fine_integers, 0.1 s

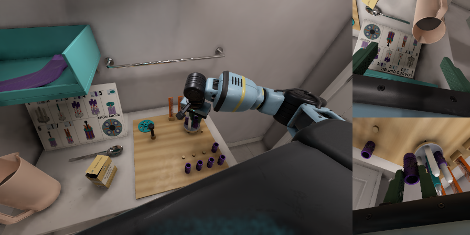R 465 -276 188, 16 -21 -97, 81 59 1, 26. L 355 348 431, 42 0 -91, 0 100 0, 110. Base. Camera 90 -30 642, 65 -26 -71, -37 -93 0
46534,-27595,18838,13106,25868,-1665,2554,35533,34805,43107,-14,27051,4,11000,0,0,0

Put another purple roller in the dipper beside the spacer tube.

50109,-26970,21537,13093,25818,-1630,2062,35531,34804,43102,-12,27052,-5,11000,-5,16,0
